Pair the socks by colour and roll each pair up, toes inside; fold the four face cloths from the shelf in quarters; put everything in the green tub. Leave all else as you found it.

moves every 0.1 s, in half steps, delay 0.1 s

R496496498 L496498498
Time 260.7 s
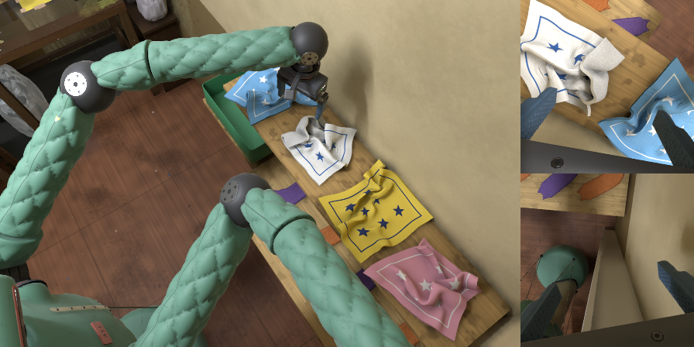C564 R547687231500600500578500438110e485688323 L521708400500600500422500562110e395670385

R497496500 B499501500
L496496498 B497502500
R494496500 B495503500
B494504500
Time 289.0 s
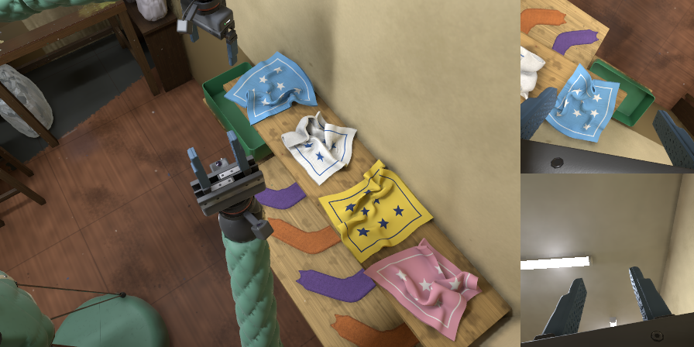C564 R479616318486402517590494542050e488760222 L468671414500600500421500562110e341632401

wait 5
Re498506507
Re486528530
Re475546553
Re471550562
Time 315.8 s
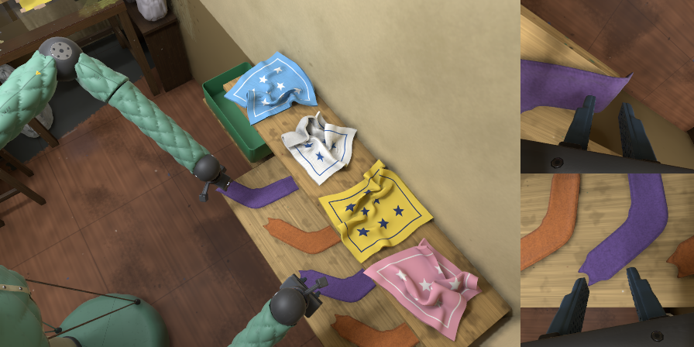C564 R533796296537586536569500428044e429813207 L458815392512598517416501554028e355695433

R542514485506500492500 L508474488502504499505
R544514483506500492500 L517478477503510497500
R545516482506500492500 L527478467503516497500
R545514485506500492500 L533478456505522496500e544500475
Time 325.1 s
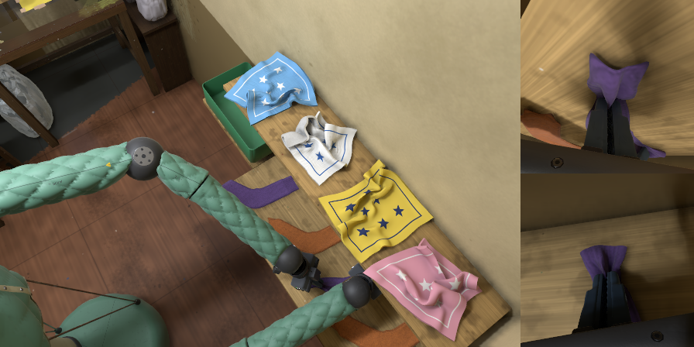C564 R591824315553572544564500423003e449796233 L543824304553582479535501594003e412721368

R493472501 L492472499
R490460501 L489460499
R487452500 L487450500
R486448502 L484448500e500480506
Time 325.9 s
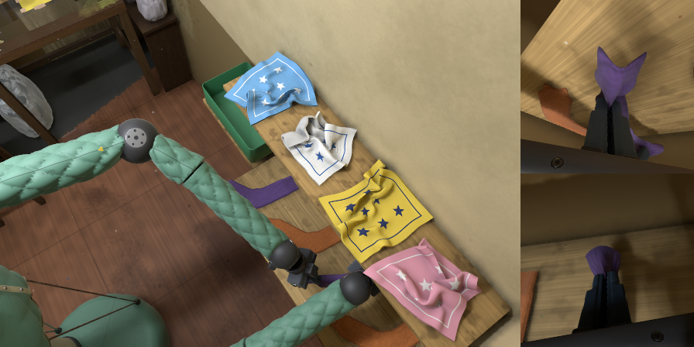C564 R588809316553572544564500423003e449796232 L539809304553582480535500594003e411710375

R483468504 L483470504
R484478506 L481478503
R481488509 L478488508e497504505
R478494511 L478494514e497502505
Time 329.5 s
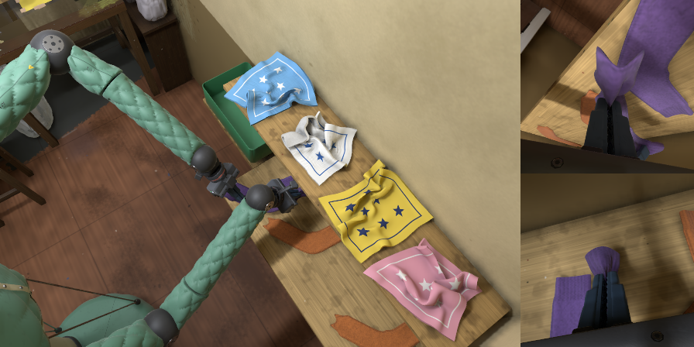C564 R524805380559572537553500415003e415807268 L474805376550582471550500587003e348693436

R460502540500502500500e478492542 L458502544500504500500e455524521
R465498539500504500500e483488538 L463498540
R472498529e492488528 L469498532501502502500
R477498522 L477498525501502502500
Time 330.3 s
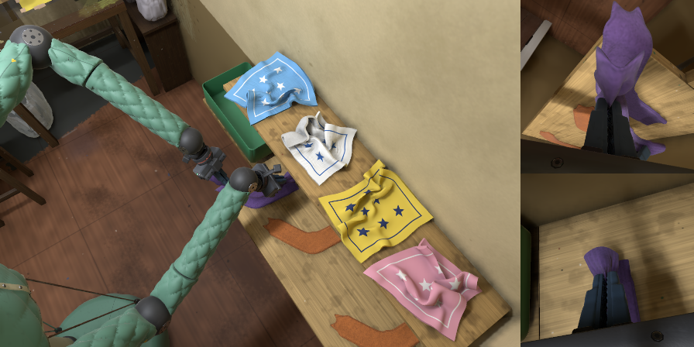C564 R514806391560572535551499414003e408806276 L463806388549582469552501585003e334695442

hold
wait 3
R502496496 L500496494
R503496495 L502498493
hold
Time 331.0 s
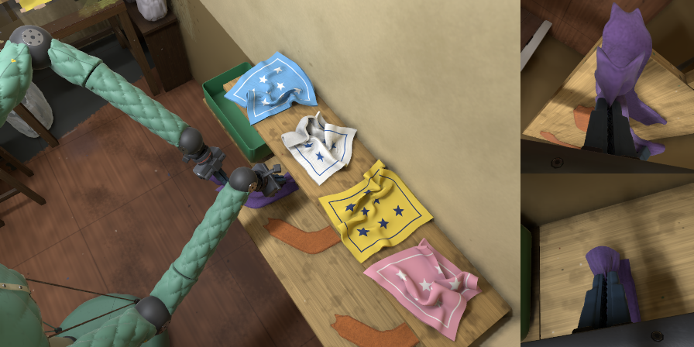C564 R514806391560572535551499414003e409806276 L464806388549582469552501585003e334695442

hold
hold
hold
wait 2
R498498491 L499496490
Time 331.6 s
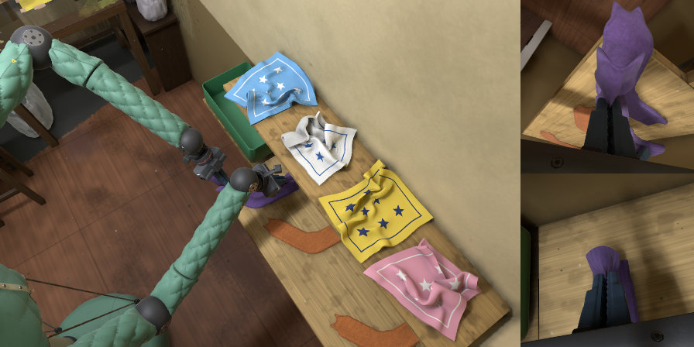C564 R514806391560572535551499414003e409806276 L464806388549582469552501585003e334696442

R498500486 L500498484
R499502477 L499500477
R499502472 L498502470
R498504467 L497504466
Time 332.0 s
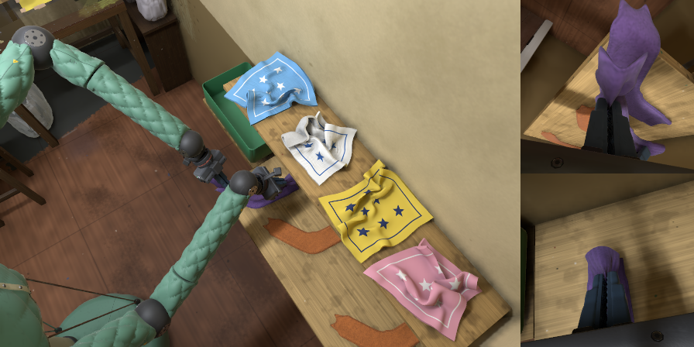C564 R514806388560572535551499414003e408808274 L464806385549582469552501585003e336695441

R499504469 L498504467e526506491
R500506476 L499506474
R500506482 L499506480
R499510493500502500500 L496510493
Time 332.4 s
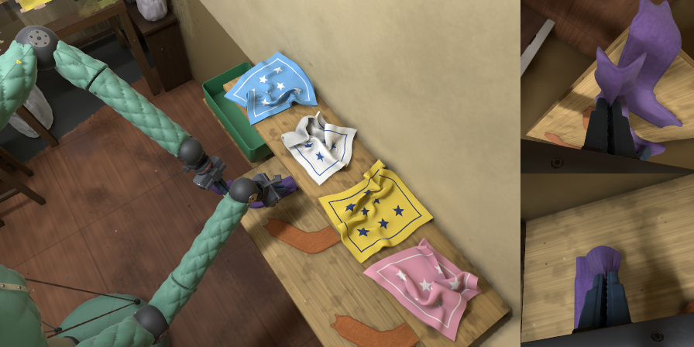C564 R514808383560572535552499414003e407810270 L464808380549582469552501585003e339694440

R500510503 L498510504
R499512511 L499512511
R500514516 L499514514
R499516517 L499516514
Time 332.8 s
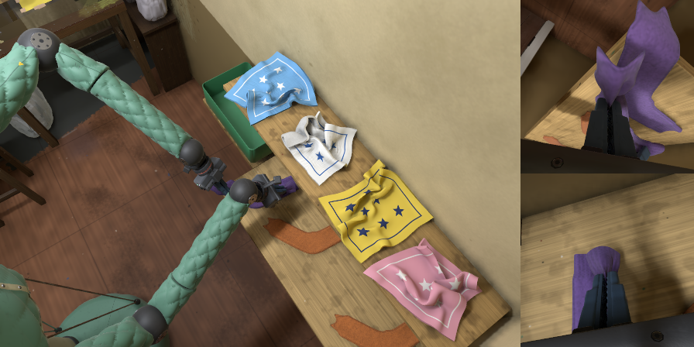C564 R514812385560572535551499414003e406810270 L464812382549582469552501585003e339697440

R499516514 L498516513
R499518511 L498518513
R499520511 L498520510
R499522511 L499524508e507532496
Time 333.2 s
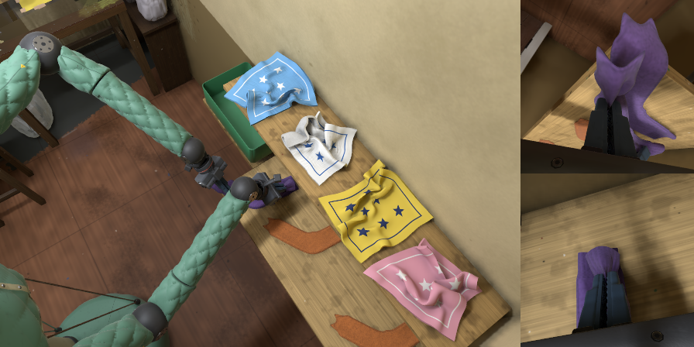C564 R514815387560572535551499414003e406809271 L464816385549582469552501585003e338700440

R501524510 L499524508e513530494
R499522508 L499524508e509534495
R498518507 L498520504
R498514504 L497516503
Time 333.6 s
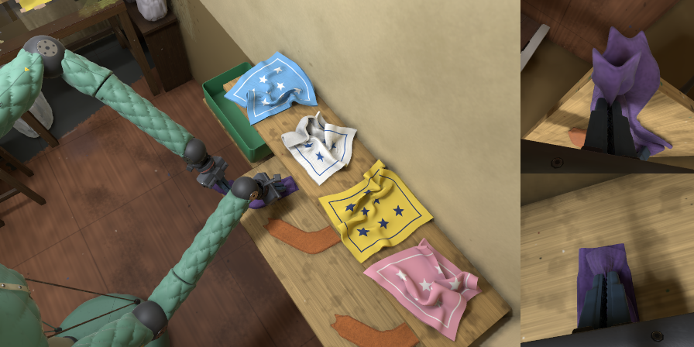C564 R514821390560572535551499414003e405809272 L464822387549582469552501585003e339704440

R500508503 L498508501
hold
hold
hold
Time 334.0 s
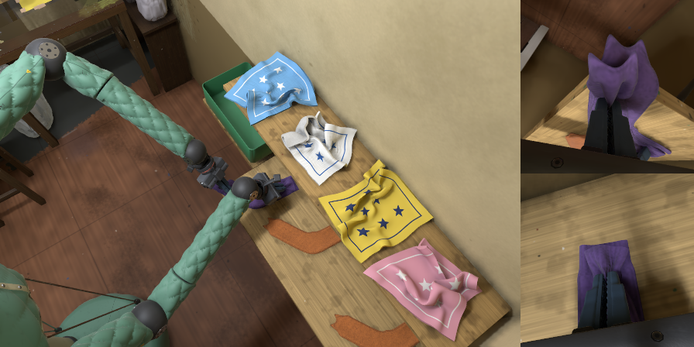C564 R514823391560572535551499414003e405809273 L464823388549582469552501585003e339705440

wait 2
R500498497502500499510 L499496496500500500510
R500498497502500499506 L499496496500500500506
hold
R499496498
R499496498501500502497
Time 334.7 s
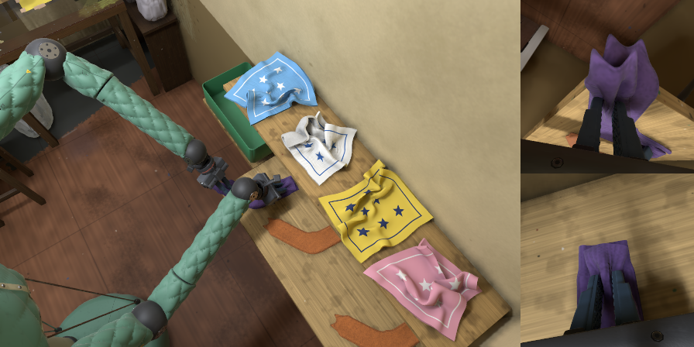C564 R514823391560572535551500414009e405809272 L464823388549582469552501585010e339705440

hold
R500496497500500500505
hold
hold
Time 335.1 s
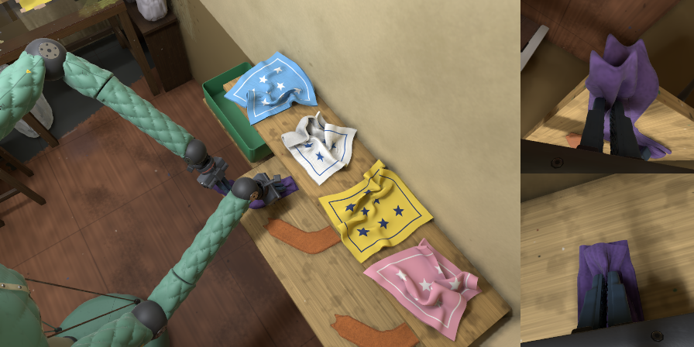C564 R514823391560572535551500414004e405809273 L464823388549582469552501585008e339705440

hold
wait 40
R497496497500500500508 L497498497502500499508
hold
L499496496
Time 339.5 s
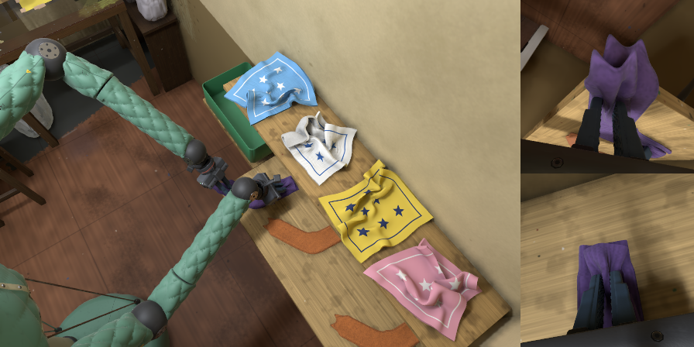C564 R514823391560572535551500414016e405809272 L464823388549582469553500585016e339705440

hold
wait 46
R500496497500500500508 L499496498500500500508
hold
L499496496
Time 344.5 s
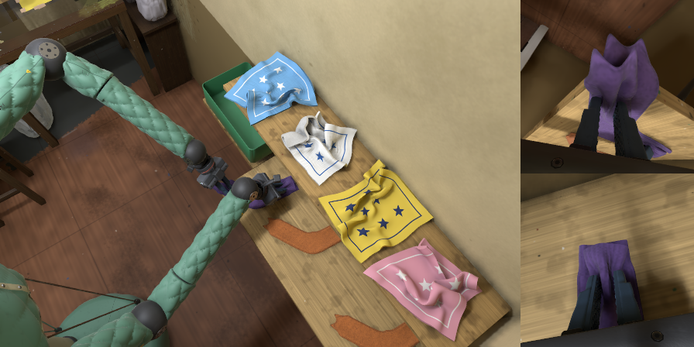C564 R514823391560572535551500414024e405809273 L464823388549582469553500585016e339705440

R499496498
hold
hold
hold
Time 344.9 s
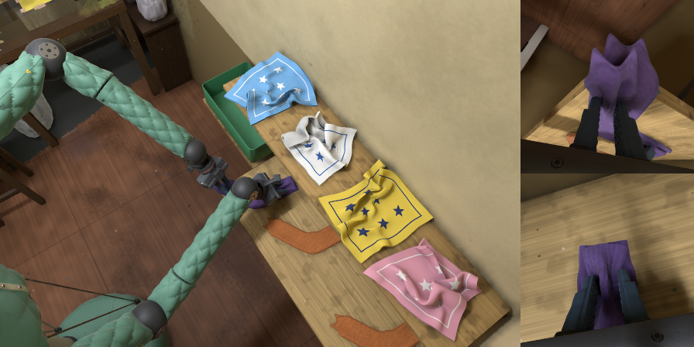C564 R514823391560572535551500414024e405809273 L464823388549581469553500585020e339705440

hold
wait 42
R500496497500500500508 L499496496501498502508
hold
hold
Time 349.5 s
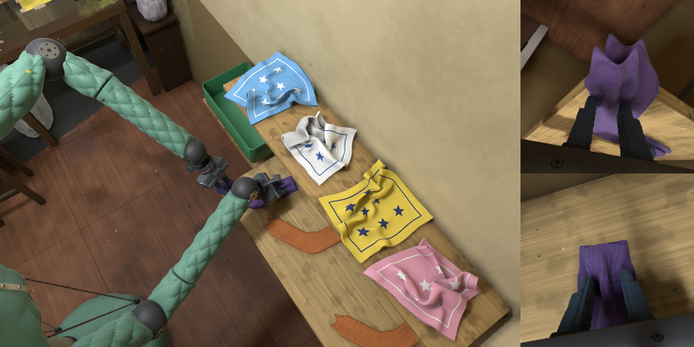C564 R514823391560572535551500414032e405809273 L464823388549582470552500585032e339705439

hold
L497496497
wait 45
R499496498500500500508 L499496496500500500508
hold
R499494498
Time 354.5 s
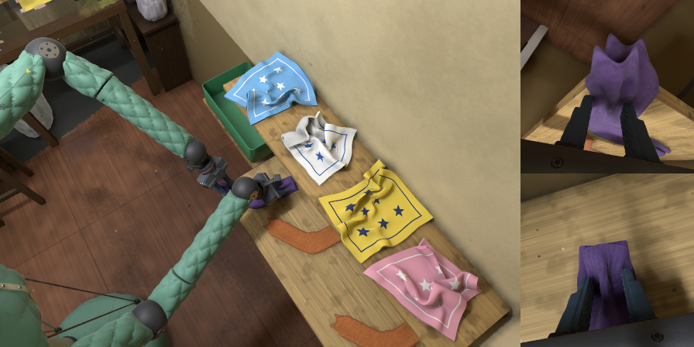C564 R514823391560572535551499414032e405809273 L464823388549582470552501585032e339705440

hold
L497494497
R498490494 L497488497
R495480494 L496478498
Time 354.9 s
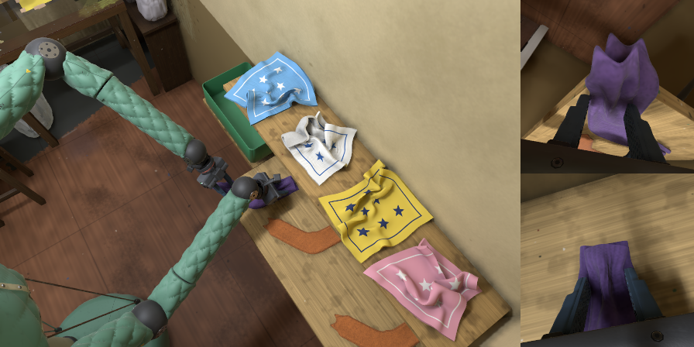C564 R514822391560572535551499414040e405809273 L464823388549582470552501585040e339704440

R491468492 L493464501
R487458491 L489454502e488492505
R484452487 L487450500e482484507
R481452484e504500505 L486452502e482488507
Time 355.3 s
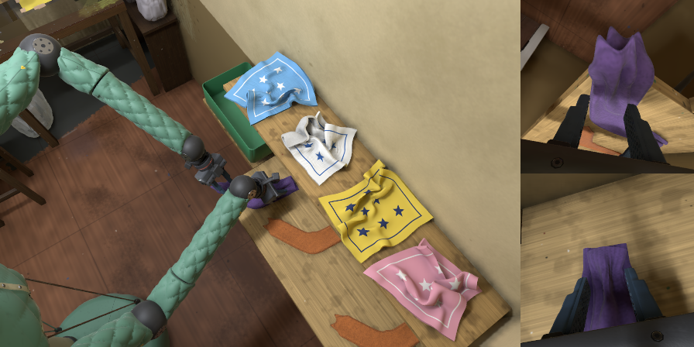C564 R512816390560572535551499414040e405810273 L462815389549582470552501585040e335699441

R481460484 L484460506e480496507
R481464484502500499503 L484468509500500500503
R474478483502498499500 L479486510500502500500
R470480481503496497504 L476492512502504499504
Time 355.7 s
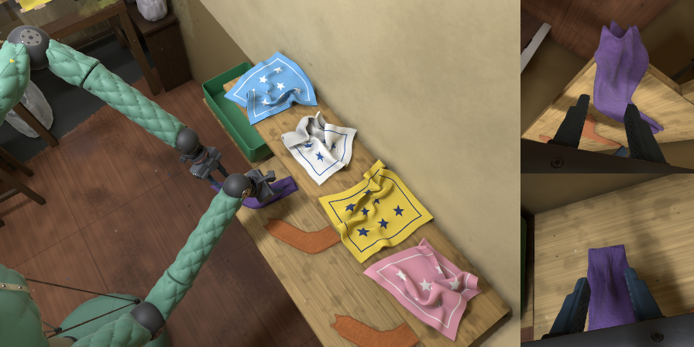C564 R508809387560572535551500414040e403811272 L459809391549582470552501585040e331696443

R463484479505494496500 L470496518501506502500
R455486475506492495500 L464498526501508502506
R450486472508488491500 L459498532501510502500e458528510
R443486470509486489505 L453498538501512502509e451524511
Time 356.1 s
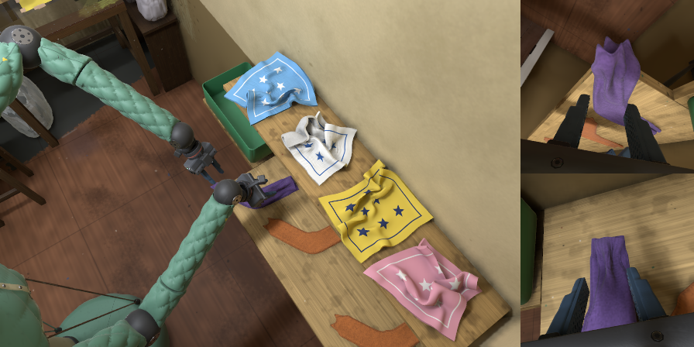C564 R501806383560569540555501416044e398815266 L454808395547582468555500583040e323698445

R439486469511484488500 L452496539501512502500e450526509
R436488468512482487500 L447500543501514502500e447528509
R434486470514480485500 L447498546501516502500e453526506
R433490468515480487504 L447502546501516502504
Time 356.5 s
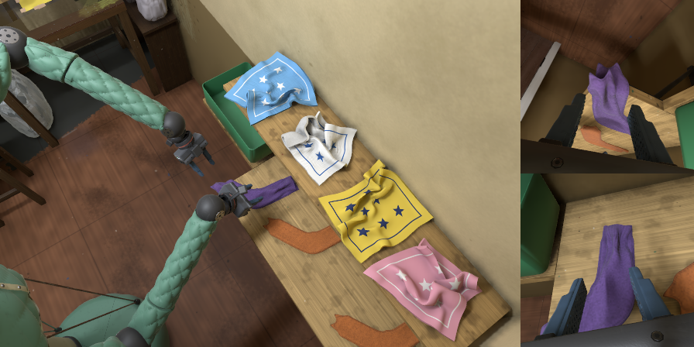C564 R488803377561560552564502423049e390823253 L443808404544583465563500578049e311701447

R435484471515480487500 L449496544501514502500
R438488471512482487500 L449498542503514503500
R442490473512482487500 L455498539503514503500e472514501
R447492475511482488504 L459498535501514502505e479512500
